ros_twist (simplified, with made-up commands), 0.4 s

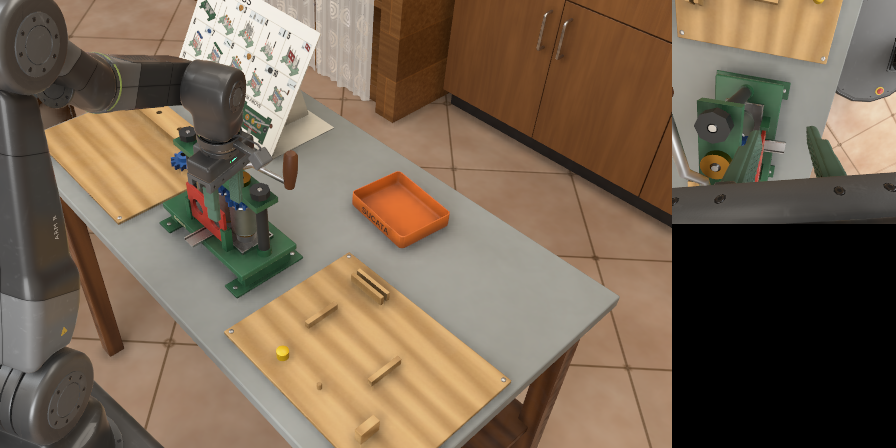R 477 102 204, -1 4 -100, -99 -14 0, 46. Base. Camera -76 -620 994, 55 48 -68, 66 -75 1

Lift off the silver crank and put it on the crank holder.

twist: {linear: {x: 0.136, y: 0.184, z: 0.103}, angular: {x: 0.05, y: 0.01, z: 0.00}}
gripper: {position: 0.046}
cmd_vel: {linear: {x: 0.000, y: 0.000}, angular: {z: 0.000}}
